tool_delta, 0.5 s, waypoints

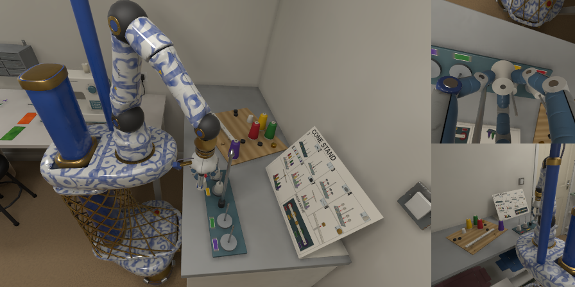R 8 600 483, -1 100 6, 14 -6 99, 24, tips 0 -20 146, 18 10 146, -17 10 146. Base. Camera 1603, 6 66 75, 100 -9 0

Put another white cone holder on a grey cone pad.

R417437463504498510485t500510496i489493495m512493494 B500500500
